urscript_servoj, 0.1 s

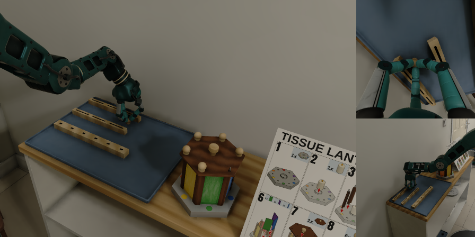R joints 16 37 47 -39 -72 -101, 556 -206 32, 1 0 -100, -7 100 0, 8, tips 0 -14 149, 8 5 149, -12 7 150. Torso joints 725. Base. Camera -337 -365 668, 82 -3 -57, 2 -100 8
servoj([0.2809, 0.6430, 0.8145, -0.6881, -1.2507, -1.7689])
rq_move(240)
set_thumb([0.000, -0.014, 0.149])
set_index([0.008, 0.005, 0.149])
set_middle([-0.012, 0.007, 0.150])
set_torso([0.725])
set_base([0.000, 0.000, 0.0000])

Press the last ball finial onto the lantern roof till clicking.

servoj([0.2807, 0.6361, 0.8380, -0.6822, -1.2674, -1.7822])
rq_move(224)
set_thumb([0.000, -0.019, 0.150])
set_index([0.013, 0.008, 0.150])
set_middle([-0.016, 0.010, 0.151])
set_base([0.000, 0.000, 0.0003])
